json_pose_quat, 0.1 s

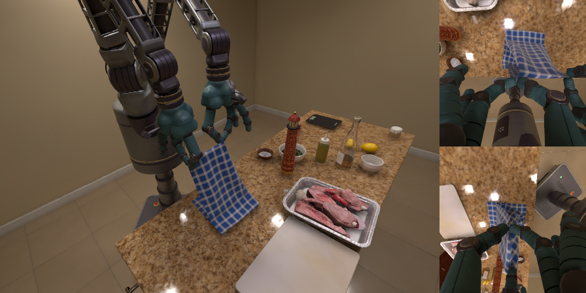R 310 -511 1215, 7 6 -100, -67 74 -1, 0, tips 0 -27 231, 37 136 228, 0 2 233, -37 124 233. L 444 -391 1249, 1 -1 -100, -70 -72 0, 0, tips 0 25 230, 37 -124 232, 0 -3 232, -37 -124 232. Camera 466 -1155 1679, -4 84 -53, 100 1 -6
{"right": {"position": [0.310, -0.511, 1.215], "rotation": [0.045, -0.358, 0.932, 0.013], "gripper": 0.000, "thumb": [0.000, -0.027, 0.231], "index": [0.037, 0.136, 0.228], "middle": [0.000, 0.002, 0.233], "ring": [-0.037, 0.124, 0.233]}, "left": {"position": [0.444, -0.391, 1.249], "rotation": [0.001, 0.926, -0.377, 0.005], "gripper": 0.000, "thumb": [0.000, 0.025, 0.230], "index": [0.037, -0.124, 0.232], "middle": [0.000, -0.003, 0.232], "ring": [-0.037, -0.124, 0.232]}}

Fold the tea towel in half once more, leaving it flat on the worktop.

{"right": {"position": [0.310, -0.513, 1.225], "rotation": [0.045, -0.358, 0.932, 0.014], "thumb": [0.000, -0.011, 0.225], "index": [0.037, 0.142, 0.224], "middle": [0.000, -0.020, 0.221]}, "left": {"position": [0.444, -0.392, 1.259], "rotation": [-0.001, 0.926, -0.377, 0.004], "thumb": [0.000, 0.013, 0.226], "middle": [0.000, 0.017, 0.222]}}
